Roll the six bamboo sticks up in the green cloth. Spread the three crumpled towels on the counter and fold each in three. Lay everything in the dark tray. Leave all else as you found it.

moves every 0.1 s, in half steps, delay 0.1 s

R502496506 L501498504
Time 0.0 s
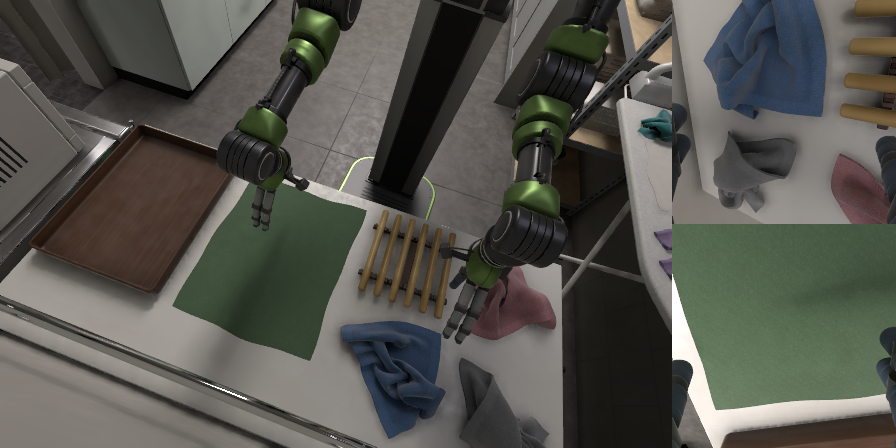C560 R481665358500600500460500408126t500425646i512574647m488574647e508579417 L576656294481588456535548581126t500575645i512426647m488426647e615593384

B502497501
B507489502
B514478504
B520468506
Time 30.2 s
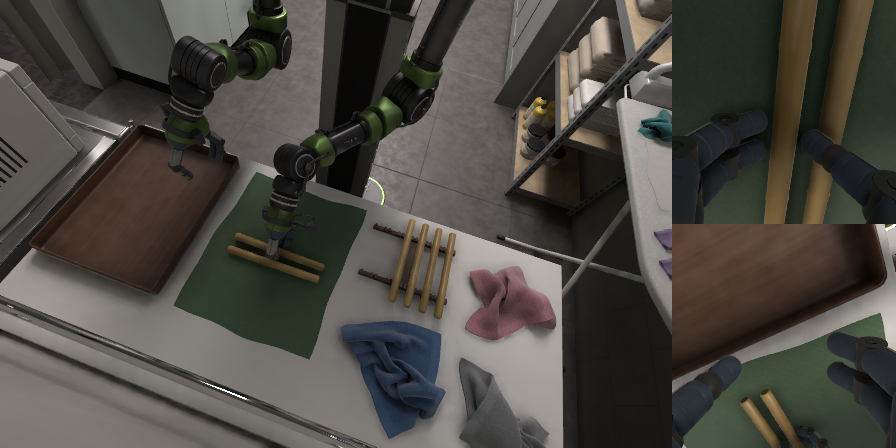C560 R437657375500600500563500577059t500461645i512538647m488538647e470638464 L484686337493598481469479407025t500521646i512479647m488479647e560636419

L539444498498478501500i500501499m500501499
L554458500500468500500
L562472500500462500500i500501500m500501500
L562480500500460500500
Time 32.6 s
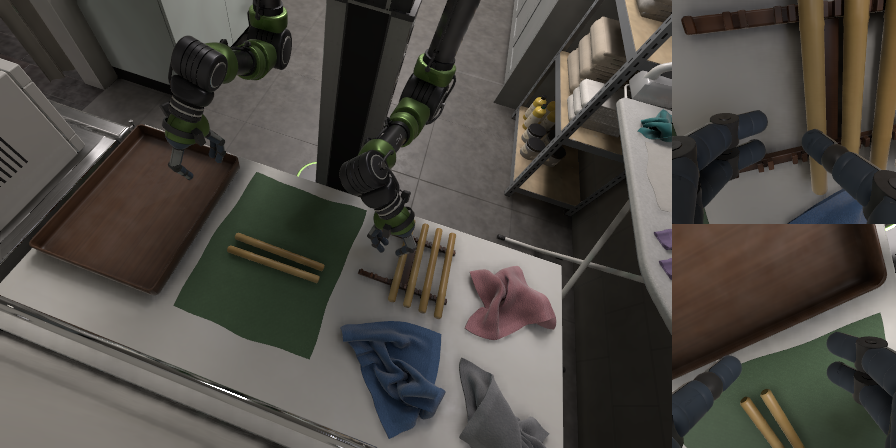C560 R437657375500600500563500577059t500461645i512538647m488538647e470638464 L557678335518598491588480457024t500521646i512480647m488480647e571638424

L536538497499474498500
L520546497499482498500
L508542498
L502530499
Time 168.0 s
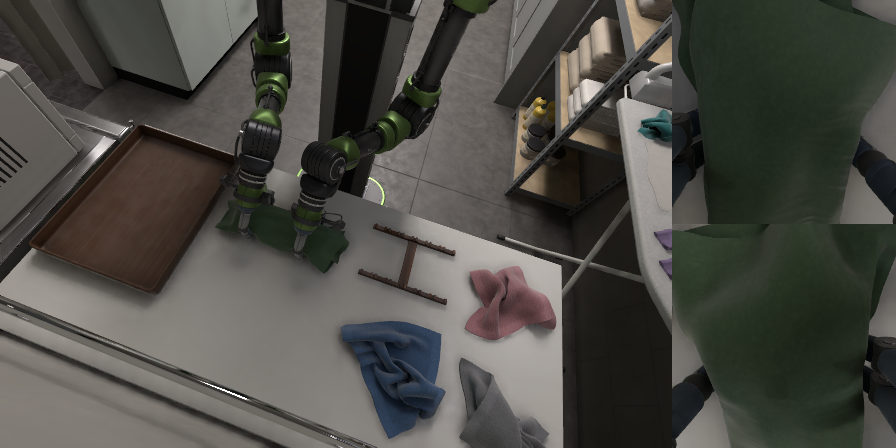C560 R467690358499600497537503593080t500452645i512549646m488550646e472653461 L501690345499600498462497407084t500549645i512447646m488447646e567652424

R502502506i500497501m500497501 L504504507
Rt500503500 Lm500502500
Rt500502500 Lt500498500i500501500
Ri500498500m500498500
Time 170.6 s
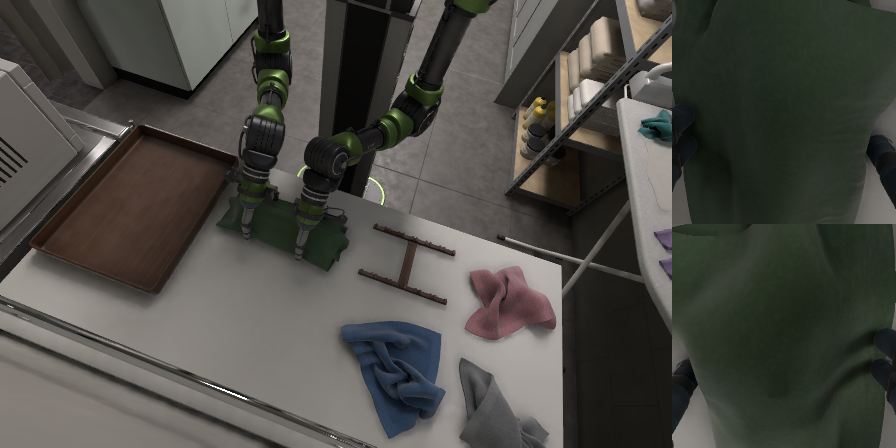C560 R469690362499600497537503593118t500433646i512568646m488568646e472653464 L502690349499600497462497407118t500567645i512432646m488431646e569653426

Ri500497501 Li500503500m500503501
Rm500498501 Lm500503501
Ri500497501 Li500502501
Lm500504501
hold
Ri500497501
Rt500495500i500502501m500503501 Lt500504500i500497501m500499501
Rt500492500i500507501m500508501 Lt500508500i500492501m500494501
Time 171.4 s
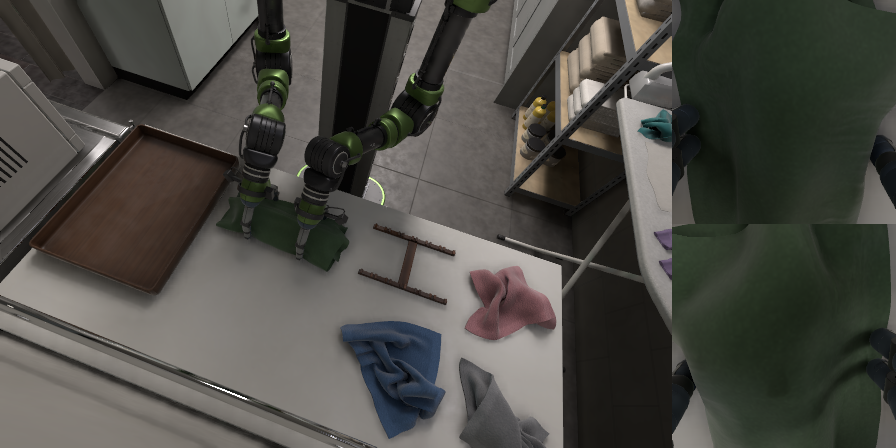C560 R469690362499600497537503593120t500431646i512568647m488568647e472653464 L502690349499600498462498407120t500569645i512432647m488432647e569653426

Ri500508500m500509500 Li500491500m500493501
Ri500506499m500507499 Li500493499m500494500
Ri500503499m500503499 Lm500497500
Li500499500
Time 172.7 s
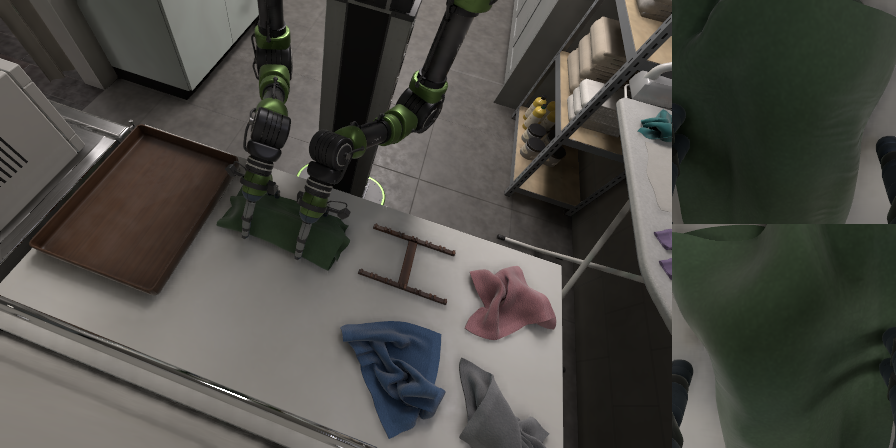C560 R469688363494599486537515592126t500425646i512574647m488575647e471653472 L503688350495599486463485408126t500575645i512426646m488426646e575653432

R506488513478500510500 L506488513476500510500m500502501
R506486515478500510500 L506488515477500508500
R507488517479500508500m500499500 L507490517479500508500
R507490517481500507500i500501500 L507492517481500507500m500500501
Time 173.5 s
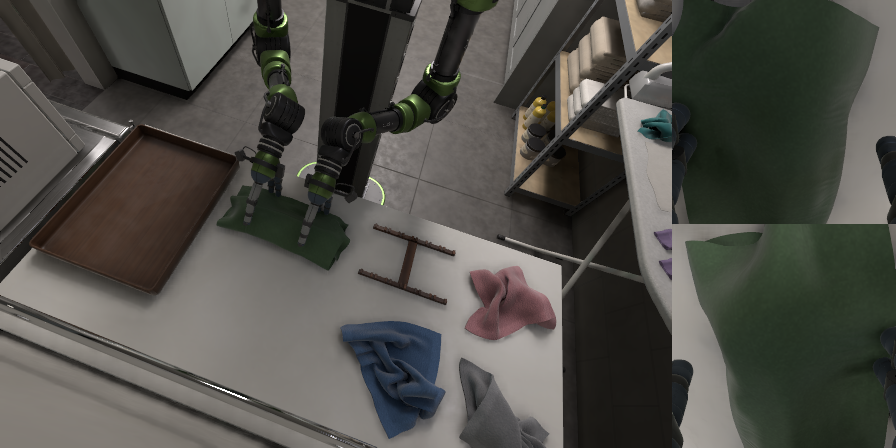C560 R471684367486593465534538586126t500425646i512574647m488571647e468652486 L504683354486593465465462414126t500575645i512427647m488429648e586652441

R505498511m500503499 L506500513i500498499m500496498
R503500510m500503499 L505502511i500499499m500496498
R502500508 Li500499500
Rm500503499
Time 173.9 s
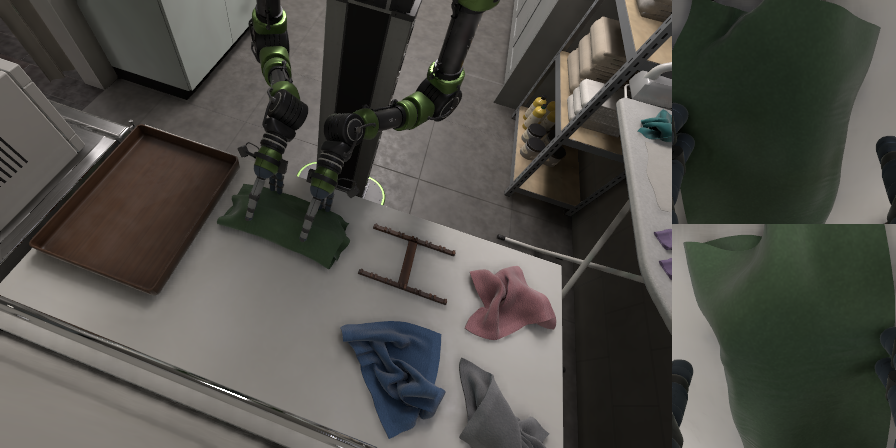C560 R471683369485592463534540585126t500425646i512574647m488573647e468651488 L505683356485591462465460415126t500575645i512426646m488428647e589652442

L501504504m500496498
R501502502
Lm500496498
hold
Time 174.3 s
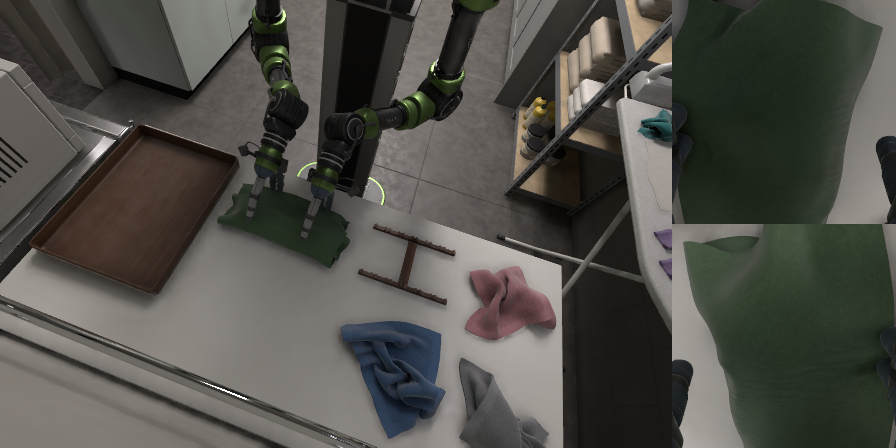C560 R471683369485592463534540585126t500425646i512574647m488574647e467651488 L505683356485591462465460415126t500575645i512426647m488426647e589652442

hold
hold
R501496502t500504500i500496500m500497500 L502498499
R501488502t500505500i500495500m500495500 L502490499
R501474502m500495500 L504478499
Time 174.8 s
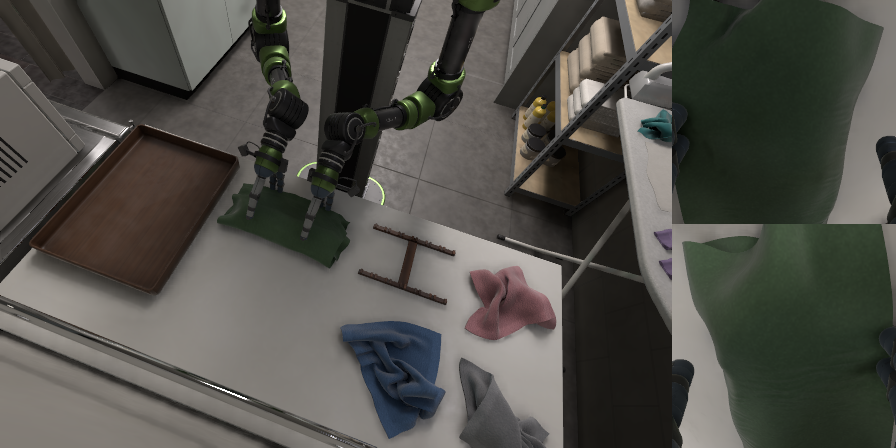C560 R471683369485592463534540585125t500428646i512571647m488571647e467651488 L505683356485591462465460415126t500575645i512426647m488424645e589652442

R502464499t500503500i500496500m500496500 L506466500m500501501
R505466495501500498500t500504501i500496501m500496501 L518458499502496501500m500502501
R510474489507500496500t500501500i500499500m500499500 L532460498508494498500m500503501
R512482484511500495500t500506501i500496501m500495501 L546466494512490497500
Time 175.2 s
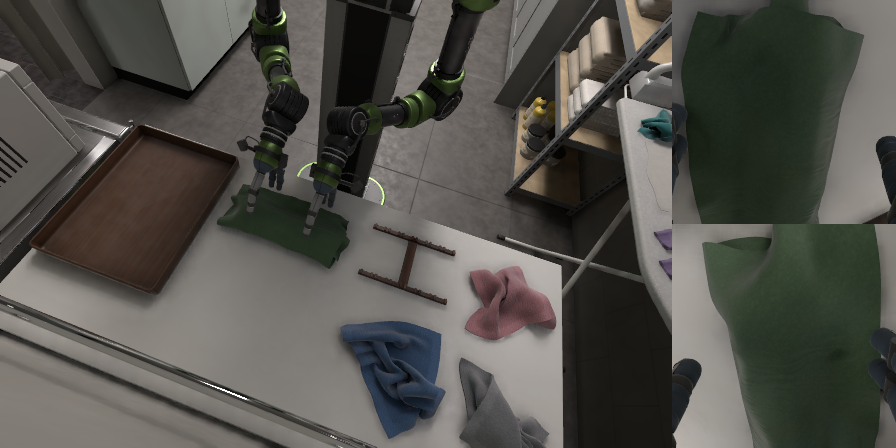C560 R472677368486593465535538586117t500432646i512567647m488567647e468652486 L509676356486592464467462414126t500575645i512426647m488426646e589652443

R516488481515500494500t500500499i500501499m500500499 L552474493514488496500
R517492479517500493500t500505501i500496501m500496501 L554478494515484496500
R519494476517500493500t500497499i500502499m500502499 L557482495515484496500
R519494476517500493500 L557484495515484494500
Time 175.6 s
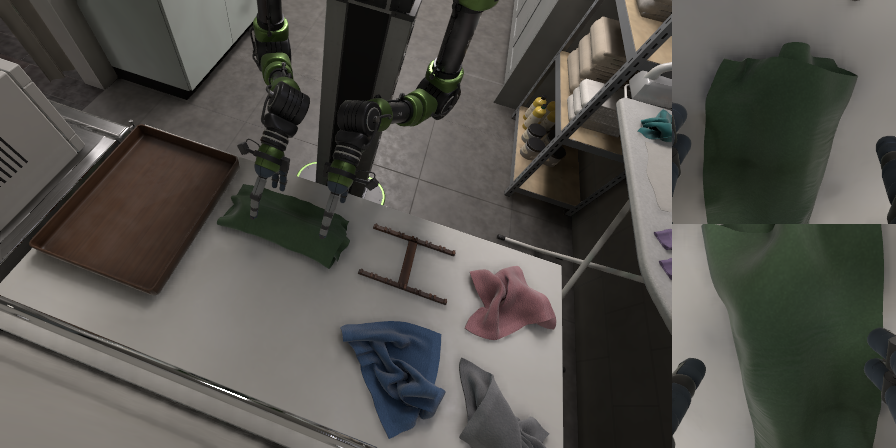C560 R475676365489596473536529589112t500435647i512565647m488564647e470653476 L518673355491595471474470408126t500575645i512426647m488426646e587652444

R519496476517500493500 L558488493513486494500
R517496479514500492500 L558488493514486496500
R517496479515500494500m500501500 L558490491512488497500
R516498481513500494500 L558492491510488497500
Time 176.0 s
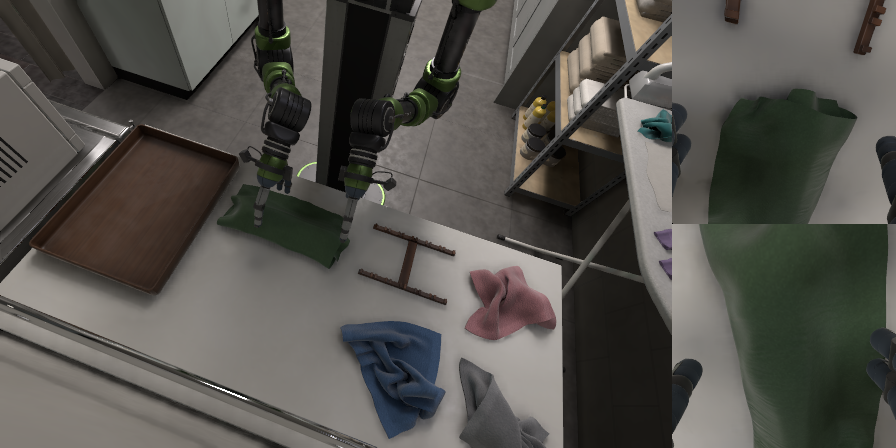C560 R478675360493598483537518591118t500432646i512567647m488567646e472653466 L529670353495598479482479404126t500575645i512426647m488426646e585652444

R518498481513500494500 L558494491508490498500
R516502481511500495500 L560496491506490498500
R516502483511500495500 L559494489506490498500
R516504483511500495500 L559496489506490498500
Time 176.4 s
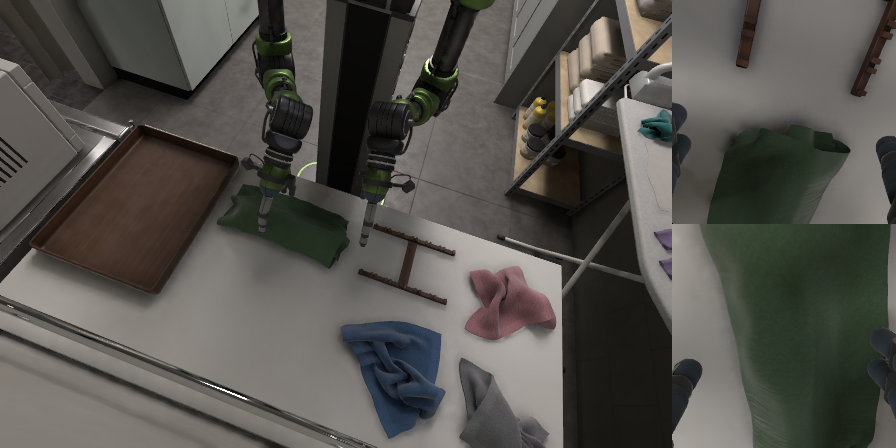C560 R481676357496599490537511592118t500432646i512567647m488567647e474652458 L538670351497598483487482402126t500575645i512426647m488426646e584652446

R514506484511500495500 L557496489506490498500
R512508484509500496500 L553498490504492499500
R511506487507500496500 L547498490502494499500
R510504491506500498500 L535498493499496498500
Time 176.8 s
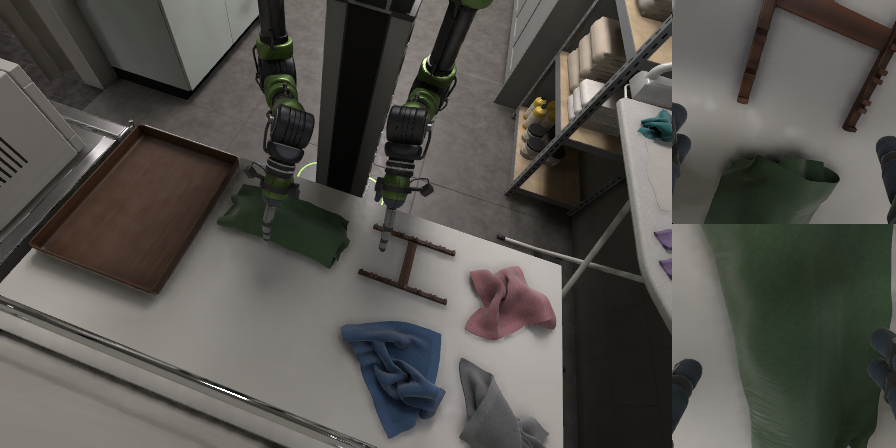C560 R483677354499600496537504593118t500432646i512567647m488567647e475651452 L548670349498599486492485401126t500575645i512426647m488426646e582652447

R507502496 L524498496500496500500
R504502499502500499500 L512498499
hold
hold
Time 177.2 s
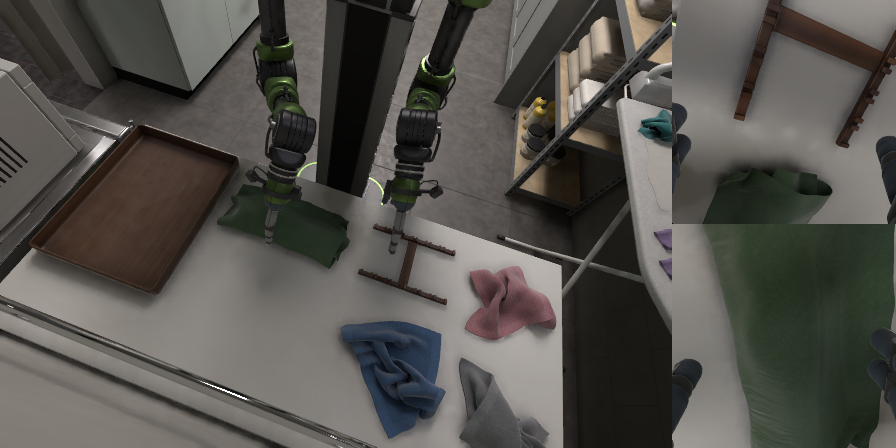C560 R484678353499600498537502593118t500432646i512567647m488567647e475651451 L551670348498599486493486401126t500575645i512426647m488426646e582652448

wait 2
R500502500t500504500i500496500m500496500
R499506498i500495500m500495500
R499510496t500504500i500495500m500495500
R498516494502500499500i500498500m500498500
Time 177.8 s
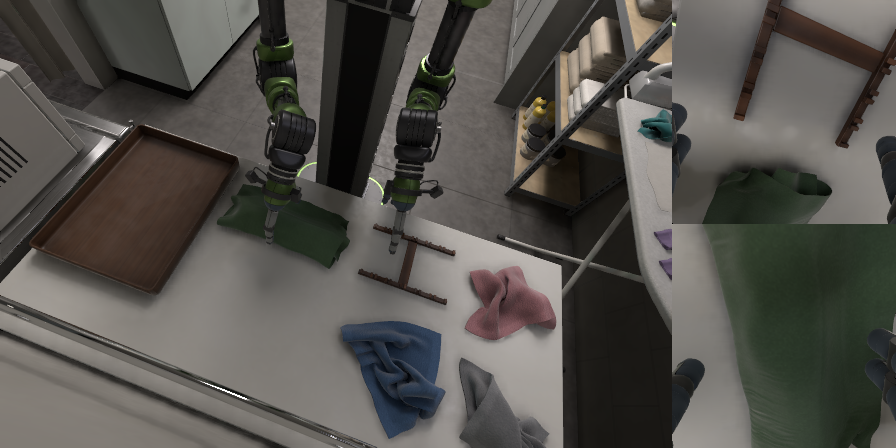C560 R484678353499600498537502593110t500435646i512563647m488563647e475651450 L551670348498599486493486401126t500575645i512426647m488426646e582652448

R498522492t500509501i500493501m500493501
R497528490503500497500t500502500i500498500m500498500
R498530492t500509501i500492501m500492501
R497530497t500497499i500502499m500502499 L501498502
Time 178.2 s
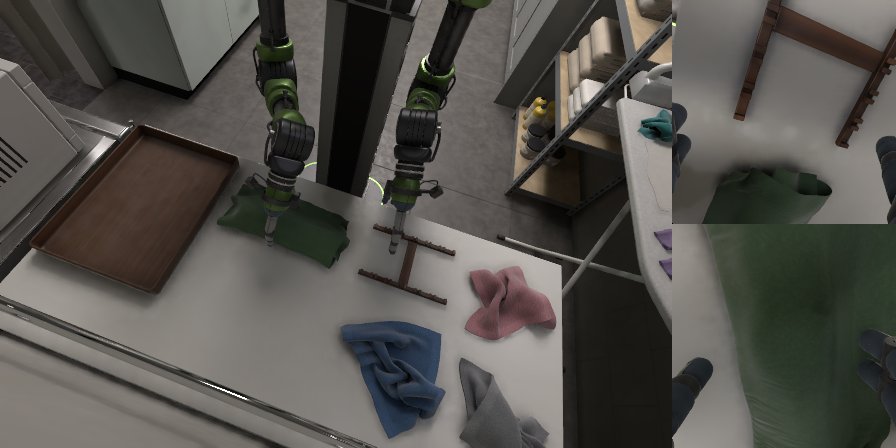C560 R484683351500600500538500593100t500441646i512558647m488558647e475651449 L551670348498599486493486401126t500575645i512426647m488426646e582652448

R498528501
R499526502
R501522502i500503500
R501518502m500501500
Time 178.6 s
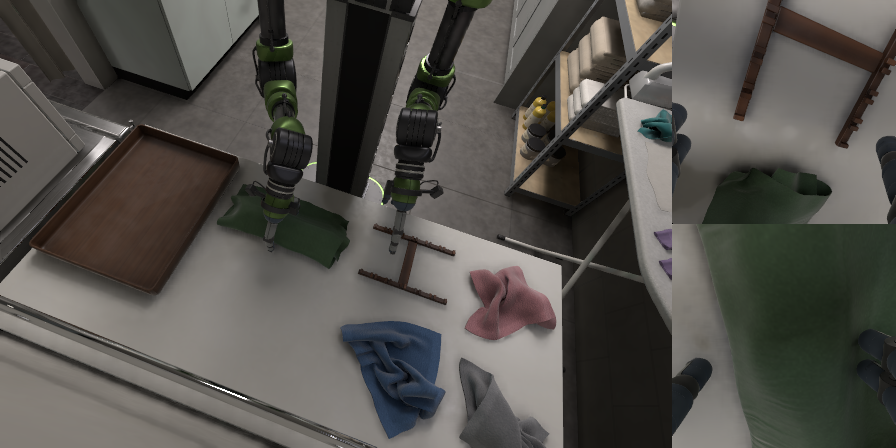C560 R484688351501600500538500593104t500439646i512560646m488560646e475651450 L551669348498599486494486401126t500575645i512426647m488426646e582652448

R501512502
hold
R499502502
hold
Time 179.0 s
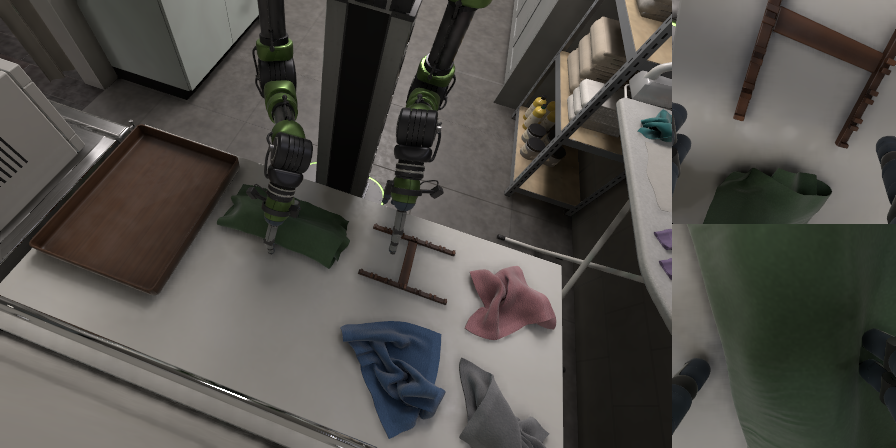C560 R484690351501600500538500593106t500438645i512561647m488561646e475651451 L551669348498599486493486401126t500575645i512426647m488426646e582652448

hold
R501500502
hold
Rt500504500i500496500m500495500
Rt500505500i500495500m500494500
Rt500505500i500495500m500494500
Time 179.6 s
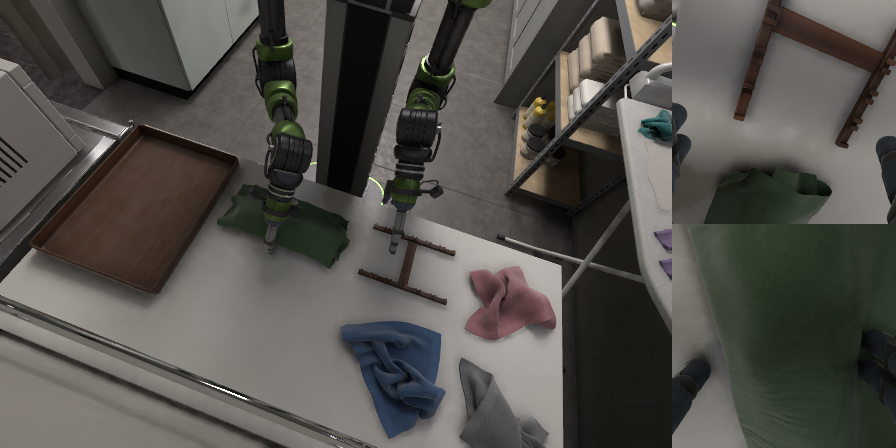C560 R484690351501600500538500593100t500441645i512559647m488558646e475651451 L551669348498599486493486401126t500575645i512426647m488426646e582652448

Rt500505500i500495500m500494500
Rt500505500i500495500m500494500
Rt500505500i500495500m500494500
Rt500505500i500495500m500493500
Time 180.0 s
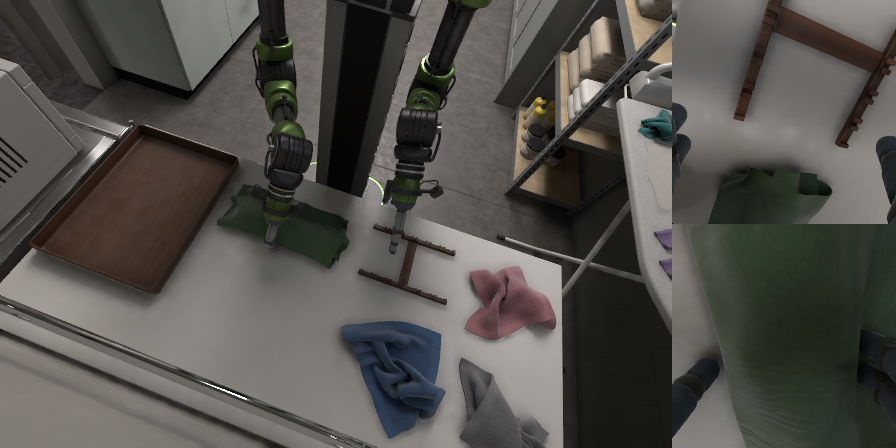C560 R484690351501600500538500593088t500447645i512553646m488553646e475651451 L551669348498599486493486401126t500575645i512426647m488426646e582652448

Rt500505500i500495500m500493501
Rt500505500i500495500m500493501
Rt500505500i500495500
Rt500505500i500495500m500495500
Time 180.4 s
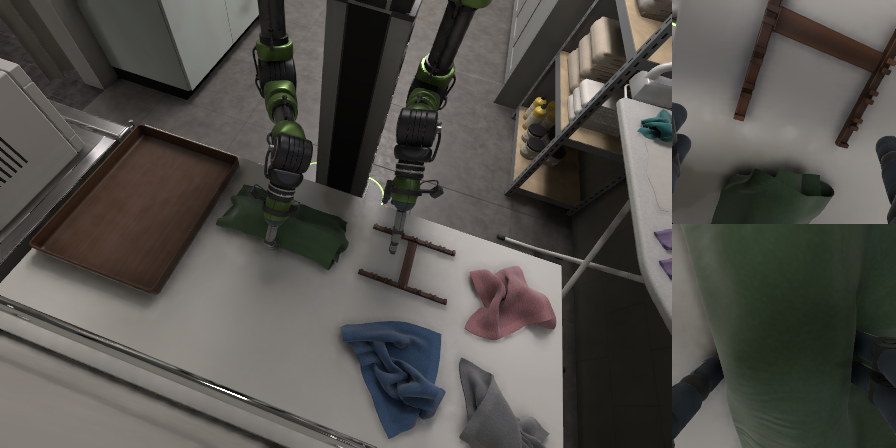C560 R484690351501600500538500593082t500451645i512549646m488550647e475651451 L551669348498599486493486401126t500575645i512426647m488426646e582652448

Rt500505500i500495500m500495500
Rt500505500i500494500
Rt500501500m500495500
hold
Rm500499500
Rt500507500m500495500
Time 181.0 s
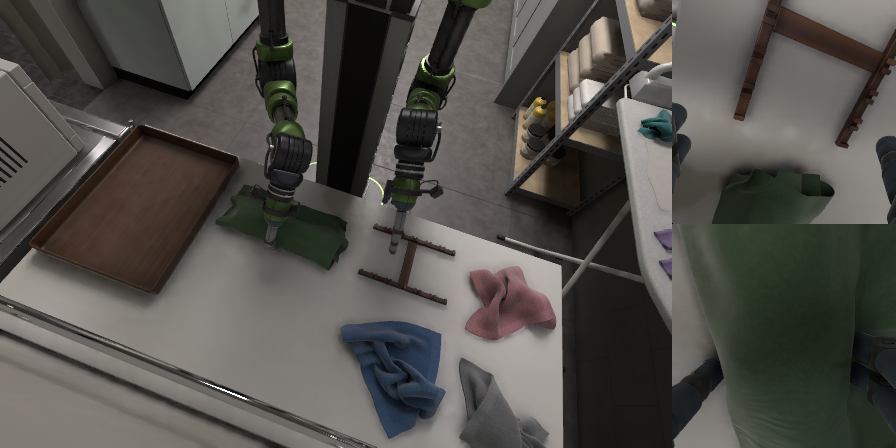C560 R484690351501600500538500593081t500450645i512548646m488549646e475651451 L551669348498599486493486401126t500575645i512426647m488426646e582652448

Rt500520499i500486500m500486500
Rt500532495i500477498m500477498
Rt500535493i500473497m500473497
hold
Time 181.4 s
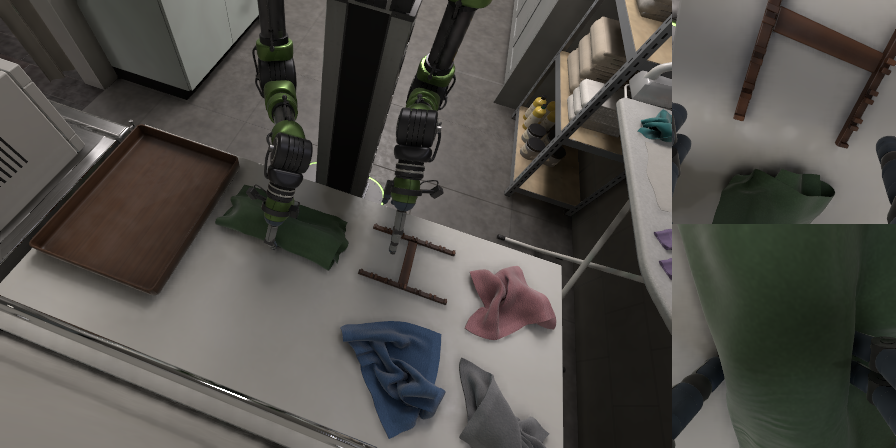C560 R484690351501600500538500593053t500467644i512538646m488539646e475651451 L551669348498599486493486401126t500575645i512426647m488426646e582652448

Rt500527492i500474495m500473495
Rt500525492i500475495m500474495
R501500504t500525492i500475494
R502500506t500525492i500475494m500474494
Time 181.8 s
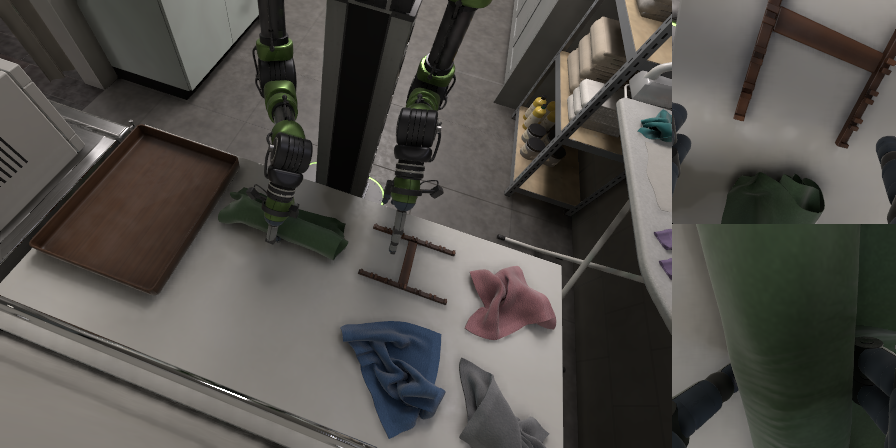C560 R484690351501600500538500593045t500472643i512533646m488535646e475651451 L551669348498599486493486401126t500575645i512426647m488426646e582652448

R502502508
R502502508
R502502508t500526491i500476494m500475494
R502502508i500476494
